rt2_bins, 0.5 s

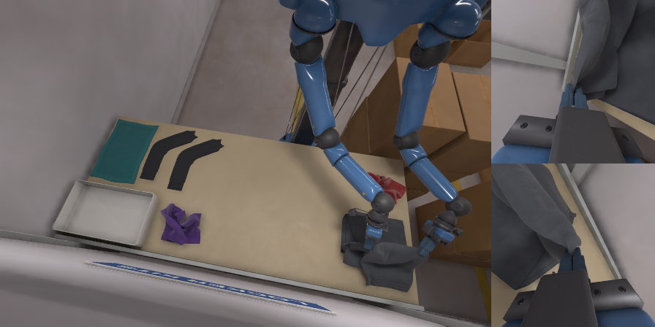R 694 101 178, 57 7 -82, 75 -45 48, 6. L 710 320 175, 70 -37 -61, -65 4 -76, 6. Base. Camera 809 -403 1186, -42 -1 -91, -4 100 0

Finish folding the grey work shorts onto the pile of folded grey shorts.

0 97 130 102 128 131 128 234 97 131 102 128 132 128 240 128 128 128
